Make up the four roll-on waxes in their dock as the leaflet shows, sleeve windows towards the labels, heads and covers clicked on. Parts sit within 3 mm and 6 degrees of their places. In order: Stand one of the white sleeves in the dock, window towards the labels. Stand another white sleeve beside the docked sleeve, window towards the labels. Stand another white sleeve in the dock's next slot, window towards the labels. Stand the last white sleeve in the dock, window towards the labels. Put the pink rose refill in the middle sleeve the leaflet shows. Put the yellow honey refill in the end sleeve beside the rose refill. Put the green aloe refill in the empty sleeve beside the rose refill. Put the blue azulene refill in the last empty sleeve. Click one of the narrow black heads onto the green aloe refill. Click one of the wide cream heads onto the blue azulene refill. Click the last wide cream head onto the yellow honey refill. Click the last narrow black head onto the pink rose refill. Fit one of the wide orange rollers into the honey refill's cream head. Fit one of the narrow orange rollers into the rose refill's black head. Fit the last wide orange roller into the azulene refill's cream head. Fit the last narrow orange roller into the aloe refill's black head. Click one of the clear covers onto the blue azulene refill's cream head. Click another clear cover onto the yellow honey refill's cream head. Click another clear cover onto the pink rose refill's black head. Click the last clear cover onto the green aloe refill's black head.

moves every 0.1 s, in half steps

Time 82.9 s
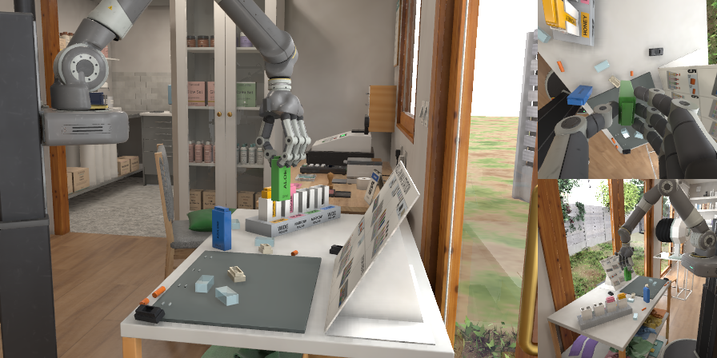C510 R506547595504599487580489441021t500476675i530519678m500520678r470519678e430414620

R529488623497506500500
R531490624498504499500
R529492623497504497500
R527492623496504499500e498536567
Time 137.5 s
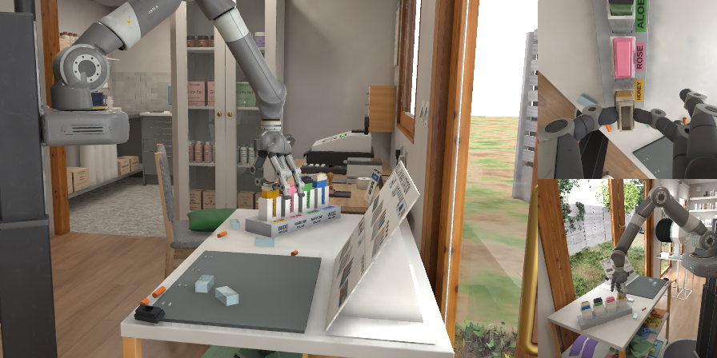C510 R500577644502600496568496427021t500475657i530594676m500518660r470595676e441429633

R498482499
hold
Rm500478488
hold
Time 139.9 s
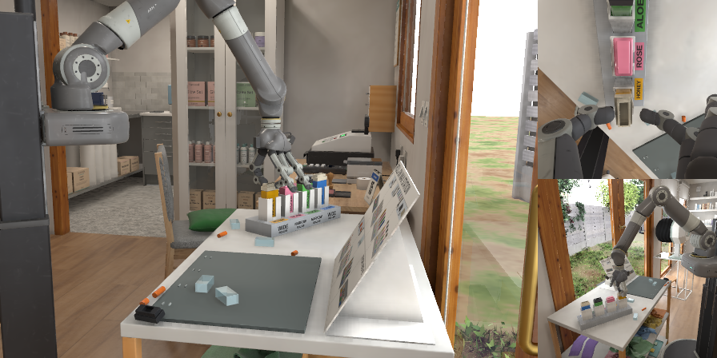C510 R499574644501600496568496427037t500469658i530624657m500529660r470623658e440428632

R480456446501506498500
R466472405501510498500
R458488386504514498500
R458500383507520498500
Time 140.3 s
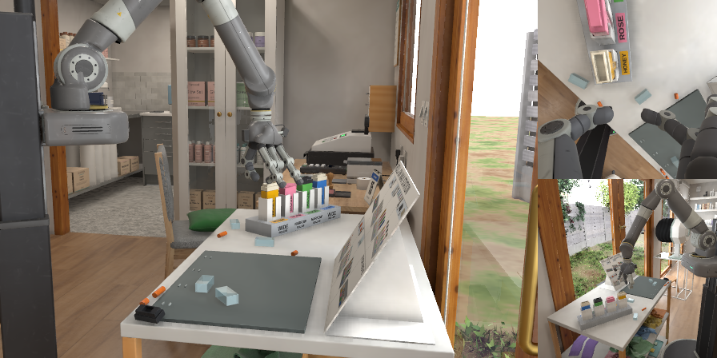C510 R492569623503600499561497421041t500467658i530624657m500531660r470623658e435419622

R455508383507526498500
R455512383505528497500
R457514384505528497500
R460516387508528497500
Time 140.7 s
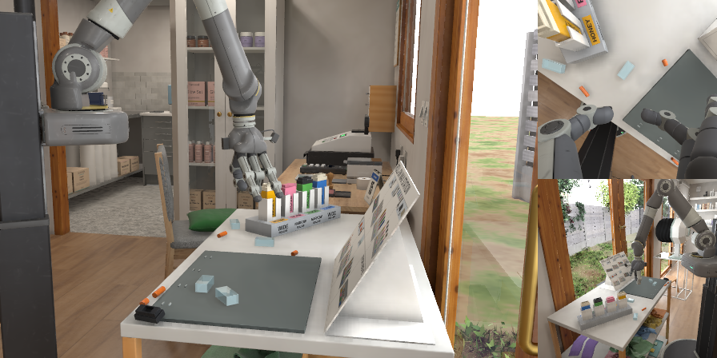C510 R482572598506600503543500410041t500467658i530624657m500531660r470623658e435414604

R458518386508530497500e503498416
R455518383508530499500e503504429
R457520384508530499500e503508426
R457520384507530498500e504512425
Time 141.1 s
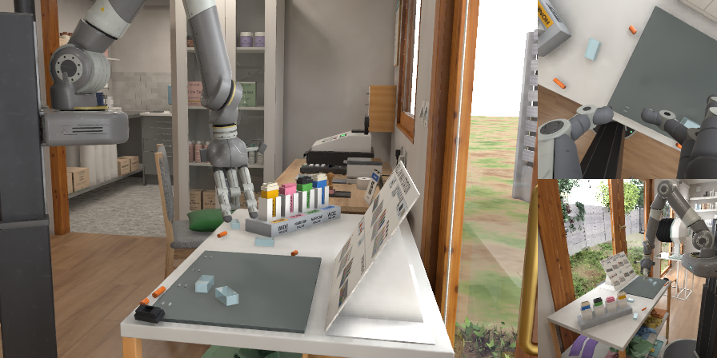C510 R473576572509599508521506402041t500467658i530624657m500531660r470623658e436415586

R457520384507528498500e502516420
R457520387508528499500e496518412
R457522387508528499500e491524408
R458522386510528498500e489526412
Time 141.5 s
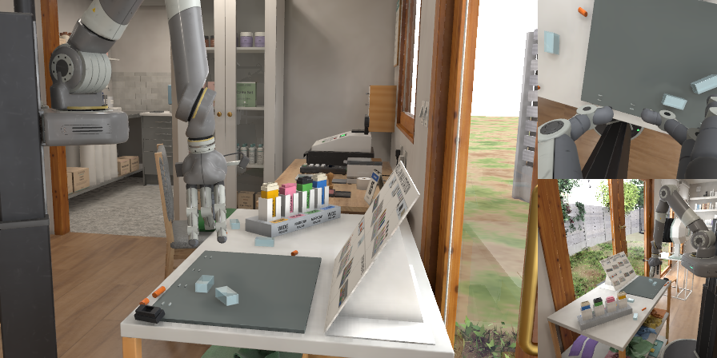C510 R463581547512599513500513401041t500467658i530624657m500531660r470623658e435419567

R457524384511528499500e489532414
R457524384510528501500e489536420
R458524383507530501500
R457524384508530499500
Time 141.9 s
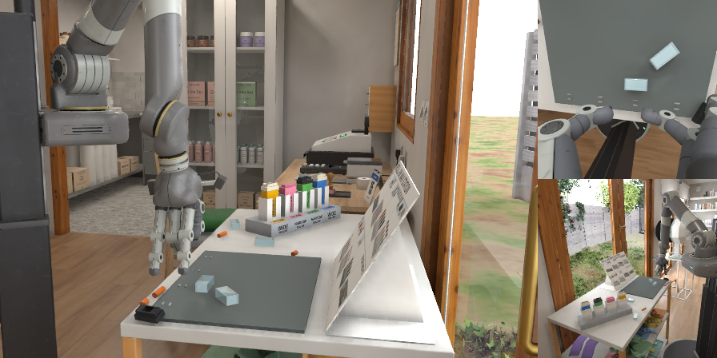C510 R454586522515597517478520405041t500467658i530624657m500531660r470623658e433427549

R457526384510526501500
R457528384509524502500
R459530388506520502500
R460530392504514501500
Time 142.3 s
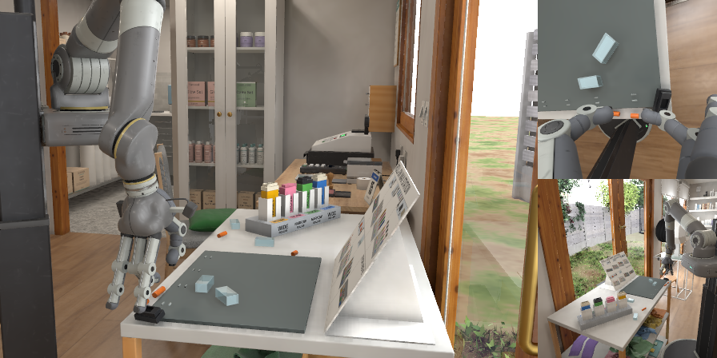C510 R445593497517596521462526411041t500467658i530624657m500531660r470623658e431439534

R466530413501508498500
R478528442
R489518472
hold
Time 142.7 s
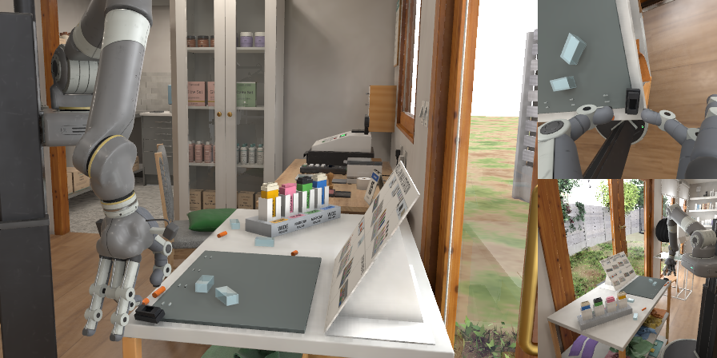C510 R441598486518596522461527412041t500467658i530624657m500531660r470623658e428449525

hold
R502498501499500502500
hold
R500504500
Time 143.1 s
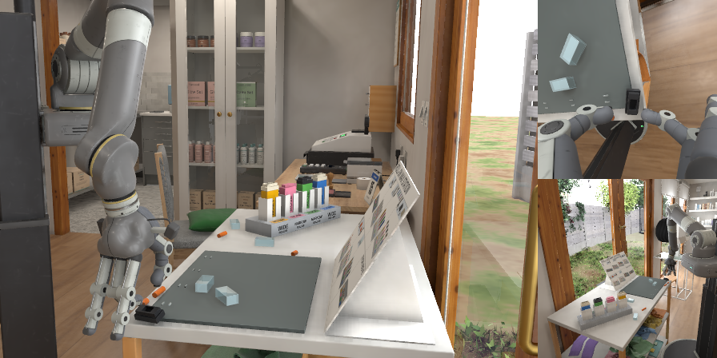C510 R441598486517596521460526412041t500467658i530624657m500531660r470623658e429448525

R500518500500502500500
R500532500
R503540500
R503540500
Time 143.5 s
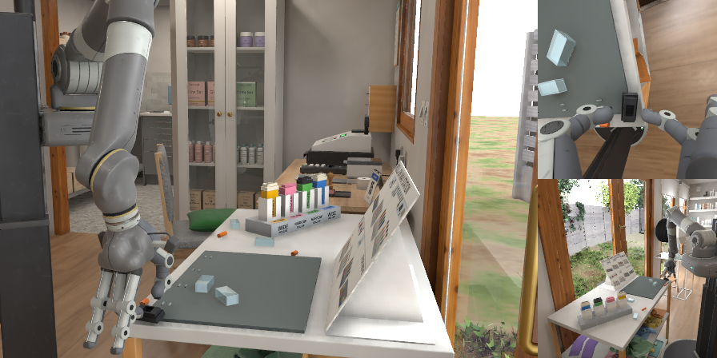C510 R441605486517596521460527412041t500467658i530624657m500531660r470623658e429453523

R500536503500502500500
R500526500
R500512500
R499504502498500499500
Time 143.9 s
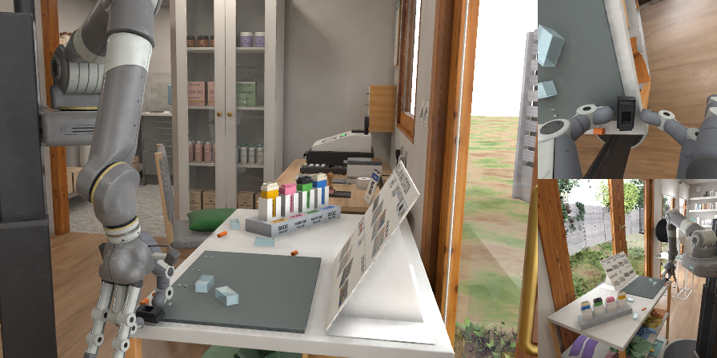C510 R441609486517596521459527413040t500467658i530624657m500530659r470623658e430457521

R500502503
Rt500506500m500497501r500501499
hold
Rt500506500m500496501
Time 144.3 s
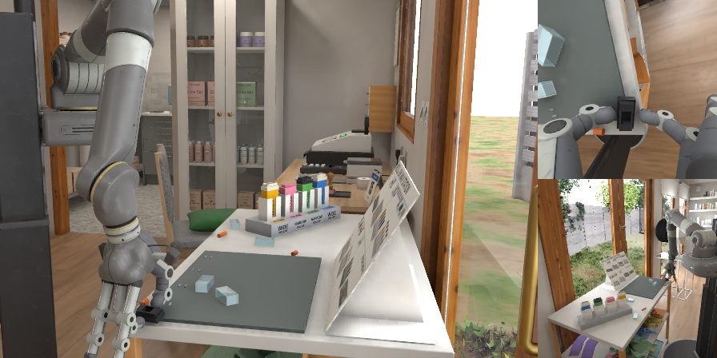C510 R441609486518596521459526413033t500471658i530624657m500527659r470623659e429457521

Rm500496501r500502498
Rt500503500m500496501
Rm500496501
Rt500503500m500496501
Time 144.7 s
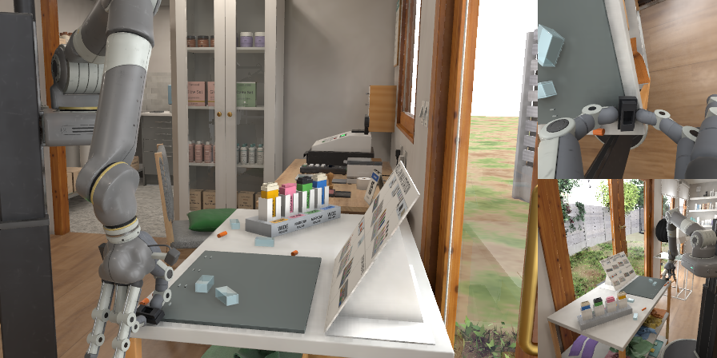C510 R441609486518596521459526413025t500474658i530624657m500523659r470622659e429457521

Rt500503500m500496501
Rt500500499m500499500
Rt500505497i500495504m500490496r500499500
Rt500510494i500493506m500483491r500496503
Rt500513493i500493506m500480489r500493506
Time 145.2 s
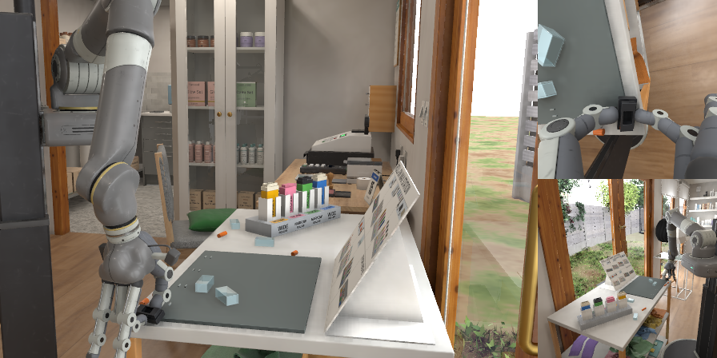C510 R441609486518596521459526413022t500475657i530621660m500520659r470618663e429457521

Rt500514493i500492506m500479489r500494505
R500492500i500492506m500480490r500495503
R500474500t500513494i500492506r500495503
R500460503t500512495i500492505r500497502
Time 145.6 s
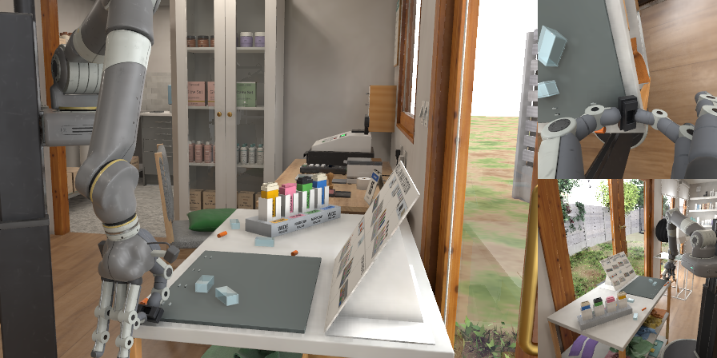C510 R441607486518596521459527413018t500479655i530612667m500520660r470607671e429455522

R502454501t500509497i500492505m500478487
R500462500i500493504
R500480500i500493504m500478486
hold
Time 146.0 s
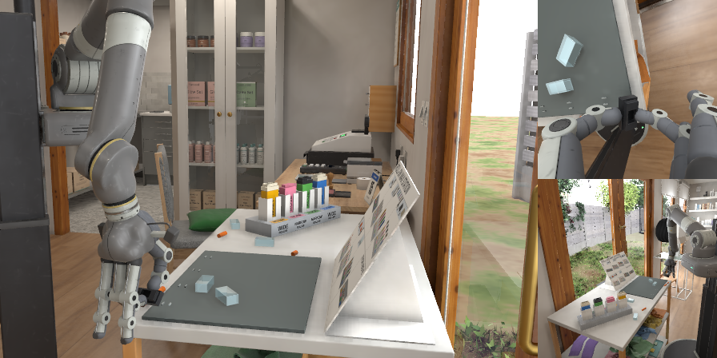C510 R441599486518596520459526413018t500479655i530603673m500520660r470605672e429449525

Ri500495502
hold
Ri500497501r500502498
Ri500496502m500477485
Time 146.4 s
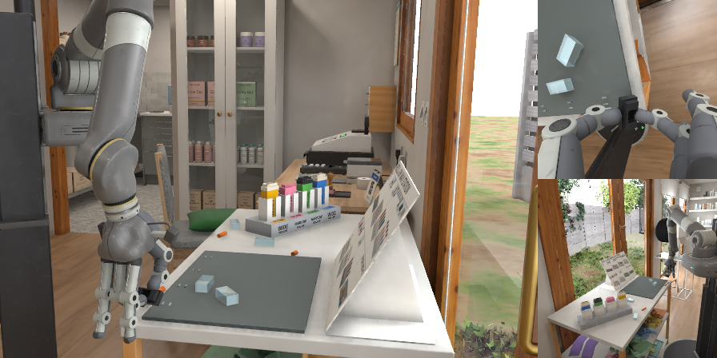C510 R441599486518596521459527413018t500479655i530597675m500520660r470604673e429450525

R510494506493490499500
R524488515484478497500
R536492526471458497500
R545502531459440499500
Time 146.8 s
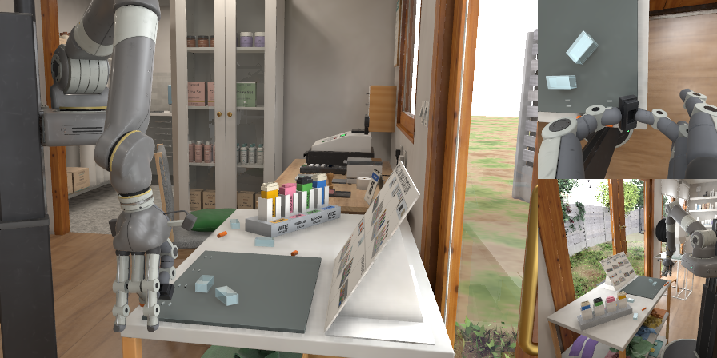C510 R447598489516598509482512402018t500479656i530594677m500520660r470601674e429444528

R550510534455434504500
R548514533454434508500
R541522529462444510500
R531530522474460509500t500508498
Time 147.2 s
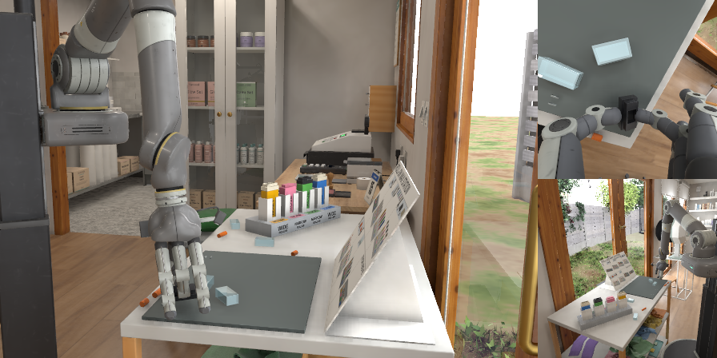C510 R456602495512598486527483405018t500479656i530594677m500520660r470601674e431440533

R520532514485478505500
R509524505
R500512500
hold
